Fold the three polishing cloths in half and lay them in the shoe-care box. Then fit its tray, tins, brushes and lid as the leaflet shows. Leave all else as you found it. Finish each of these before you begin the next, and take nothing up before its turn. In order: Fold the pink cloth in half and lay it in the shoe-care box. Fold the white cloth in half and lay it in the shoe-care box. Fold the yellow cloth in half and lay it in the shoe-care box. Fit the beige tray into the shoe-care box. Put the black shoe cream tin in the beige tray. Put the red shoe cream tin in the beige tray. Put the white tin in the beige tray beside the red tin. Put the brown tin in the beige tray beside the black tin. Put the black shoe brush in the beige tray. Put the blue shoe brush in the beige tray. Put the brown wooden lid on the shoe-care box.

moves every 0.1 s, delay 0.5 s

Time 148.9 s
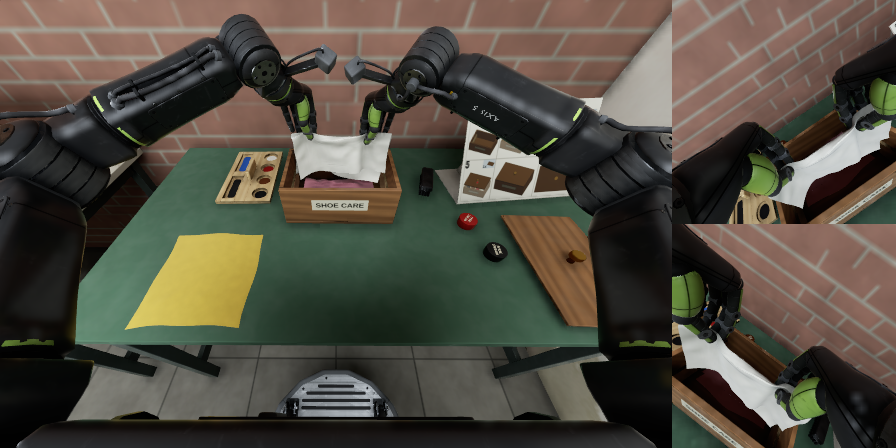C549 R519570378484598509488489599000t515543622i522555625m504555624r487551621l473553609e590543306 L485567377517598510489512401000t516460623i521445625m504447625r488451621l473449609e411541307 E500549

R500525494 L500522495e497508499
R500518495 L500516495
R500512497 L500511496
R500512498 L499512498
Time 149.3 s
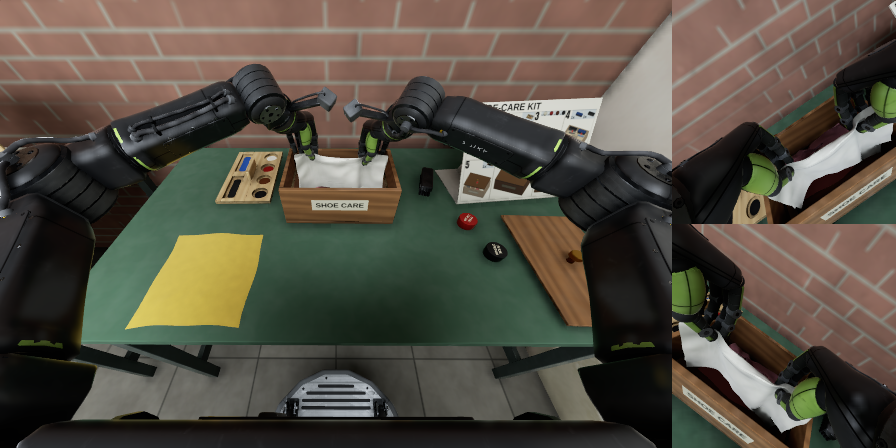C549 R519584377484598509488488599000t515543622i522555625m504555624r487551621l473553609e592550305 L485580376517598510489512401000t516460623i521445625m504447625r488451621l473449609e409548307 E500549

R500513500 L500512500
R500515504 L500515504500500501500
R500516508 L500516508
R500515511 L499516511
